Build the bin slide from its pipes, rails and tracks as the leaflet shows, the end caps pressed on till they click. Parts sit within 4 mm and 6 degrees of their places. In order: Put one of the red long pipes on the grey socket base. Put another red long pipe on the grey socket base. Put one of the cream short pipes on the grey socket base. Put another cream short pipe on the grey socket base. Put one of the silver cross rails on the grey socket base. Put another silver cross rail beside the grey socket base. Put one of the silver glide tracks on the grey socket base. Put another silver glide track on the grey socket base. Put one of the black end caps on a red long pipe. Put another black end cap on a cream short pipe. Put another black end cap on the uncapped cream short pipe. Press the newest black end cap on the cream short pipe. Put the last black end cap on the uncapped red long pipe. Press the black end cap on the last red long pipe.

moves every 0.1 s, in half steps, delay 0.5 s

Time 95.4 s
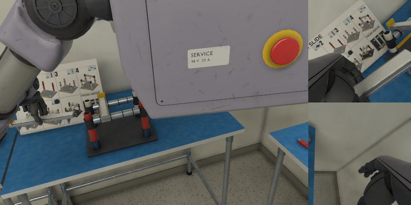C532 R576620500520598494546496589096t515488623i526605624m505606625r484606622l460602603e575594403 L379637458503600497503497400030t515476624i522431625m505431625r488457556l472461551e404579359

L560478543498536496500
L566478538498536496500
L571478532496536495500
L574480524496534495500
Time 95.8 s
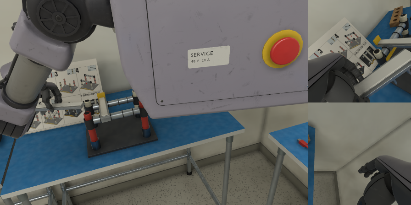C532 R576620500520598495546496589096t515488623i526605624m505606625r484606622l460602603e575594403 L389633471506600494476495403030t515476624i522431625m505431625r488457556l472461551e411581377

L576480521497534493500
L580478519499536494500
L582476517498536496500
L580478516496536495500
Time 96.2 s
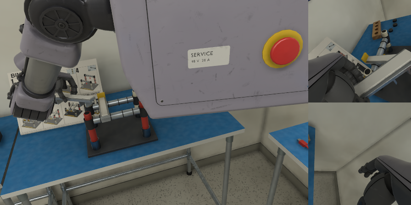C532 R576620500520598494546496589096t515488623i526605624m505606625r484606622l460602603e575594403 L404628479507599490451495413030t515476624i522431625m505431625r488457556l472461551e419581390

L580478519496536495500
L580478519496536495500
L580482519496536495500
L583496515497536493500
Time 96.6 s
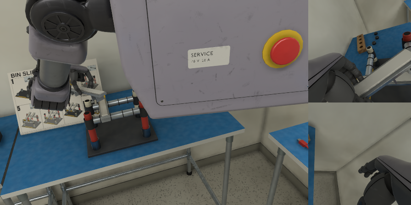C532 R576620500520598494546496589096t515488623i526605624m505606625r484606622l460602603e575594403 L421624483507599487430496429030t515476624i522431625m505431625r488457556l472461551e427581399

L581512511499534494500
L569542500498528496500
L555564493497522498500
L533566489498512499500
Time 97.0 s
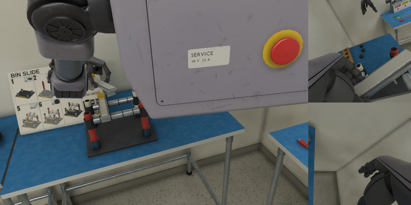C532 R576620500520598494546496589096t515488623i526605624m505606625r484606622l460602603e575594403 L438620486507598482413497451030t515476624i522431625m505431625r488457556l472461551e438578410

L513550492
L502530494
hold
hold
